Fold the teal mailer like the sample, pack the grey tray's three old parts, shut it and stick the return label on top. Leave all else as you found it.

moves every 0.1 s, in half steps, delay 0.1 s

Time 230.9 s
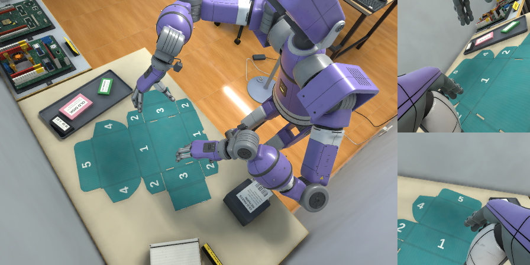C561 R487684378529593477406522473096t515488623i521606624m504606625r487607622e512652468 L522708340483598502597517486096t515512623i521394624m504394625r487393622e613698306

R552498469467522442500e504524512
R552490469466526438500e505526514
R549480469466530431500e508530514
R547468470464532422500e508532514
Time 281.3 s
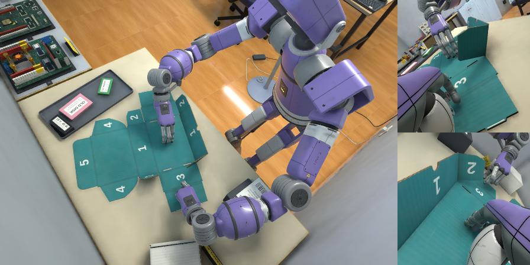C561 R494735384491599494531497405096t515486621i521606624m504606625r487607622e531698467 L516739311493599515538517409030t516484607i516423607m506456574r490460566e593688304

L493496510503500500500t502496498
L493494510t501495498
L494492512503500500500
L494488512t501495497
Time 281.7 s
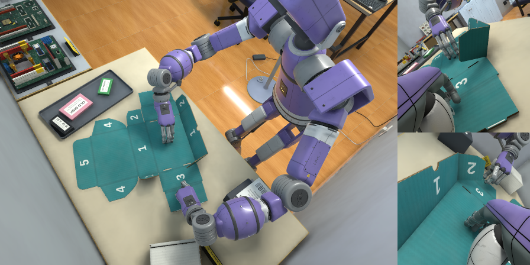C561 R494735384491599494531497405096t515486621i521606624m504606625r487607622e531698467 L516738311493598516538518409030t516485608i516423607m506456574r490460566e593688304

L494484512506502501500
L494478515
Rm500495502 L490468520507500502500
L488460527508500501500
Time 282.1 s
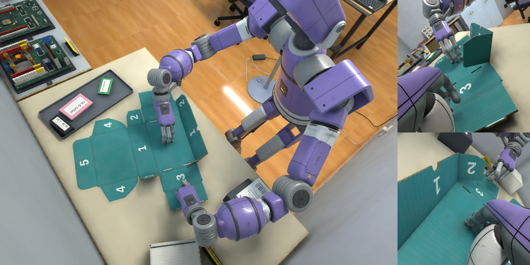C561 R494735384491599494531497405096t515486621i521606624m504606625r487607622e531698467 L516733311492598518538520410029t516484607i516423607m506456574r490460566e593687303

L488458537510500503500
L485460546510500503500
L481468554510502503500
L484480542510502503500t500499499
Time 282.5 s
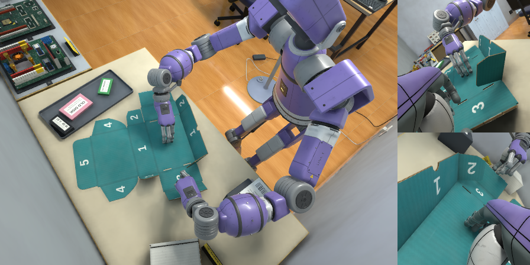C561 R494735384491599494531497405096t515486621i521606624m504606625r487607622e531698467 L514723318489597523538526411026t516480605i516423607m506456574r490460566e594686302

Rm501495502 L502494489502504499500t500501500
L517504442495506496500t500503500
L515502449495506496500t499504501
L504500482t499504501
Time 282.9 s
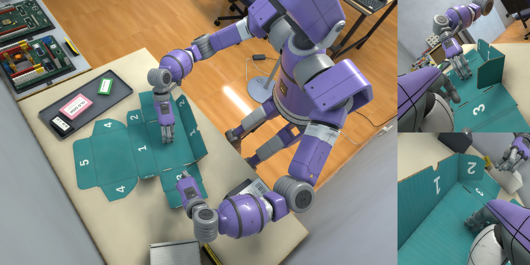C561 R494735385491599494531497405096t515487621i521606624m504606625r487607622e531698467 L516721314491597523535525410026t517481606i516423607m506456574r490460566e593685302

hold
L496502498
Lt500501500
hold
hold
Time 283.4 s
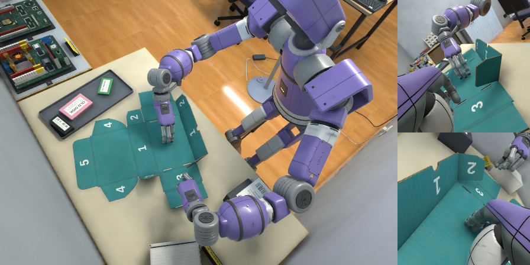C561 R494735385491599494531497405096t515486621i521606624m504606625r487607622e531698467 L516721313491597523534525409029t516484607i516423607m506456574r490460566e593684302

hold
hold
hold
hold
Rm500495501
hold
L497502500
hold
hold
hold
hold
hold
hold
hold
Rm501495502
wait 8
Lt500500501i499499502m500500501
Lt501503506i499495508m500500508r500501503
Rm500494503 Lt502511514i501485516m499491529r500503519
Lt500521515i504477514m498465545r498482546
Lt497522510i504482508m498441540r496448552
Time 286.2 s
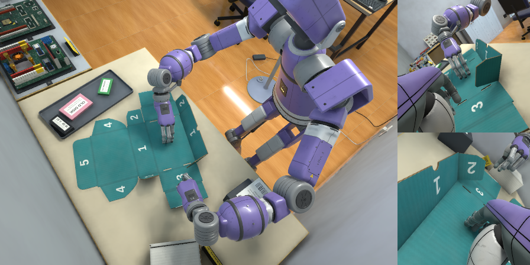C561 R494735385491599494531497405096t515486621i521606624m504607625r487607622e531698467 L516721313492597523534525409037t517488614i515415617m506456586r490462572e593684302

Lt500516503i502492502m499447521r497434533
Lt499507500i502496500m500473504r500452509
Rm500495501 Lt500503499m500490499r501481498
Lr501493498
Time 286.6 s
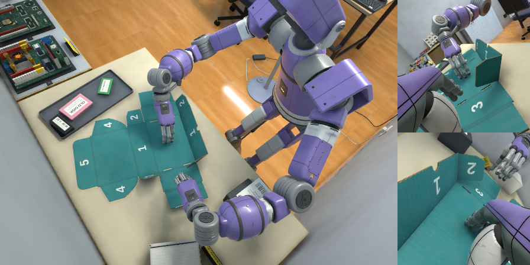C561 R494735385491599494531497405096t515486621i521606624m504606626r487607622e531698467 L516721313492597523534525409096t516511624i519396625m504397626r487400623e593684302

hold
Lr500497500
Lt500493501i500502500m500502500r500503500
L499504498t500487501i500508500m500508500r500509500
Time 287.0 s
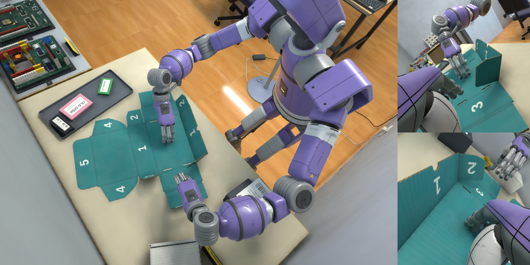C561 R494735385491599494531497405096t515486621i521606624m504606625r487607622e531698467 L516721313492597523534525409096t515512623i521396625m504394625r488393621e593684302

L502506499t500484501i501511500m500512500r500512500
L503506498501500502500t499488500i501509499m500512500r500512500
L505506496503500500500i500508499m500512500r500511500
L505506496i500505500m500505500r500505500
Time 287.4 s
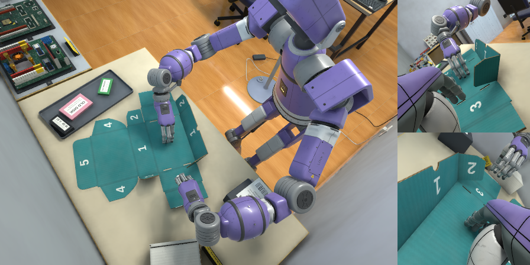C561 R494735385491599494531497405096t515486621i521606624m504606625r487607622e531698467 L517722313491597524534525409071t515495624i521409625m504407625r488408622e594684302

L503504498503502500500i500501500m500501500r500504500
L504504499i500501500m500502500
L504506499
L503506498
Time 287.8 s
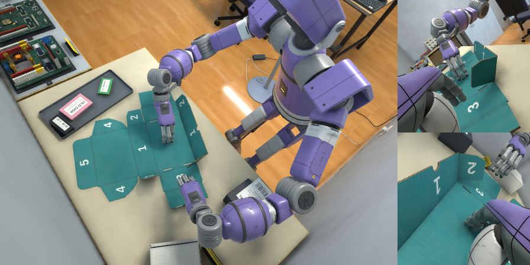C561 R494735385491599494531497405096t515486621i521606624m504606625r487607622e531698467 L519722313491596525533527409066t515493624i521412625m504412625r488413622e595685301

L503508498503500500500
L502530499506502501500
L498554501507502502500
Rm501495501 L495544504506500501500
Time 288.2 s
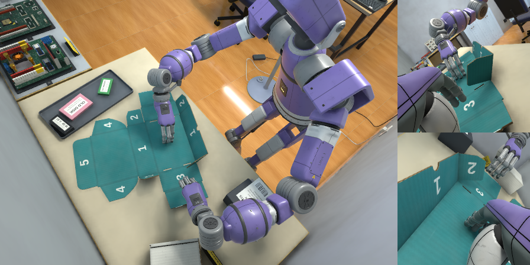C561 R494735385491599494531497405096t515486621i521606624m504606625r487607622e531698467 L520727313490596528532529410065t515493624i521413625m504413625r488413622e596686302

hold
hold
hold
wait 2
Rm501495502
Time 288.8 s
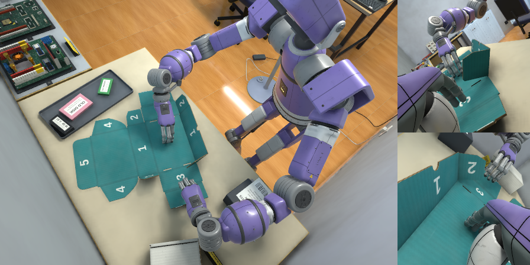C561 R494735385491599494531498405096t515486621i521606624m504607625r487607622e531698467 L520730313490595529532531411065t515493624i521413625m504413625r488413622e595688303

hold
L497502502t500501500i500499500m500499500r500498500
L492502513503500500500
L488500527504500502500
L487492532
Rm500494502 L487486530e503500498
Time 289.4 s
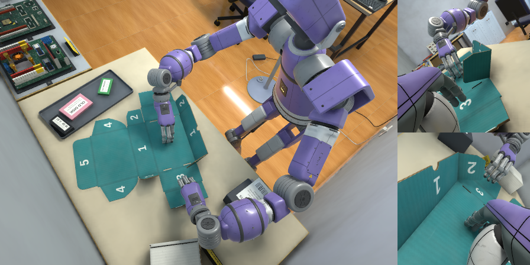C561 R494735385491599494531497405096t515486621i521606624m504607625r487607622e531698467 L519730316489595530532532411067t515494624i521412625m504412625r488411622e595689304

Rm500494503 L485498534504500502500e500504503
L484512542507500502500t501499501
L480516550502500499500
L479508553495500496500t501498501
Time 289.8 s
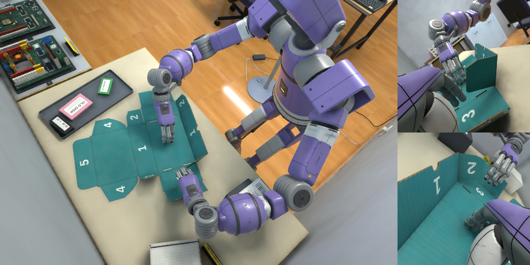C561 R494735385491599494531497405096t515486621i521606624m504606626r487607622e531698467 L516729324488594533532535412068t514496624i521412625m504412625r488411622e595690305

L483498538486500495500
L490492523480500493500
L492486513478500491500t501495500
Rm500495501 L492486513478500491500t501494500
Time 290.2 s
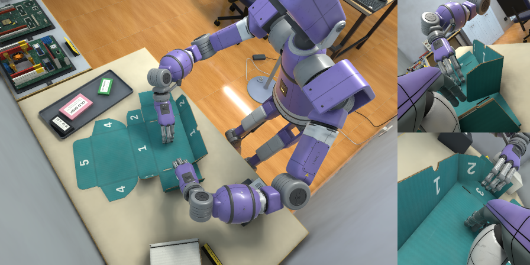C561 R494735385491599494531497405096t515486621i521606624m504606626r487607622e531698467 L514729331491597524533525409071t515499625i521412625m504412625r488411622e594691306

L491486514480500493500t501493500
L492488516480500493500t501492500
L490486517480500493500t501491500
L490484520480500493500t501490500
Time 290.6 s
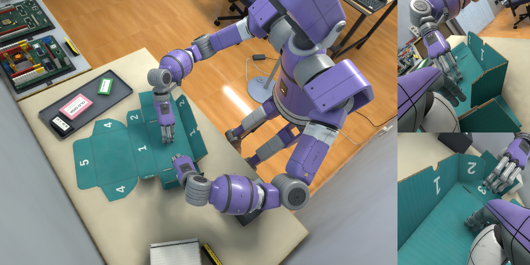C561 R494735384491599494531497405096t515486621i521606624m504606625r487607622e531698467 L513726333497600509534509406071t515499624i521412625m504412625r488411622e591688305

L488480527478500491500
L485476536481500492500t500489501
Rm501495502 L482468543502500499500
L482464543523500508500t501489501
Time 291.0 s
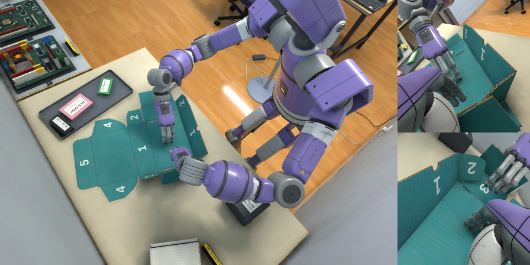C561 R494735384491599494531497405096t515486621i521606624m504606625r487607622e531698467 L511721338502600493534493406070t515498624i521412625m504412625r488411622e586685306

L482468546537500512500t501488500
L482478546540502513500t501489500
L482488546537502512500t500491500
L482496543537500512500
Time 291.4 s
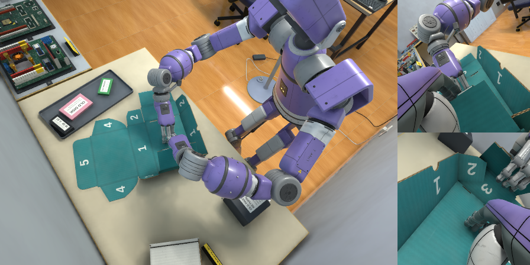C561 R494735385491599494531497405096t515486621i521606624m504606625r487607622e531698467 L508713348495599514533515407063t515491624i521412625m504412625r488411622e585687308

L483502538534498512500t500498500
L486504531529498508500t500499500
L490504517516500505500t500499500e503512508
Lt500499501
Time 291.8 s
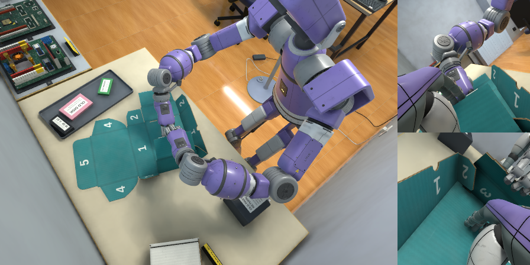C561 R494735384491599494531497405096t515486621i521606624m504606625r487607622e531698467 L505712357487592536532538413064t515491624i521412625m504412625r488411622e586694312

L496504501
Lt500499500
hold
Lt499500500
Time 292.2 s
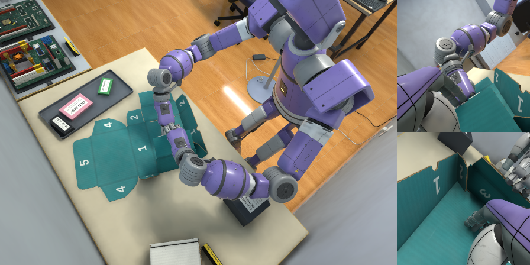C561 R494735385491599494531497405096t515486621i521606624m504606625r487607622e531698467 L505712358486591538531541414065t515492625i521412625m504412625r488411622e587694312

hold
L499502486496500498500t500495500i500507500m500506500r500506500
L502496463490500497500t500490499i500513500m500511500r500511500
Rm500495501 L505490446486500495500t500503499i500513500m500512500r500512500
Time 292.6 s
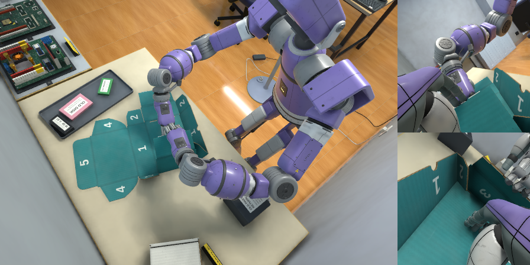C561 R494735385491599494531497405096t515486621i521606624m504606625r487607622e531698467 L505712357487592537531539414063t515491625i521414625m504413625r488413622e587693312

L506488438485500494500i500511500m500512500r500512500
L499488438486500495500t500489499i500504499m500501499r500505500
L485490444488500501500t500487500i499500500r500503500
L475494446489500506500t500486500i500501500m500498500r500501500
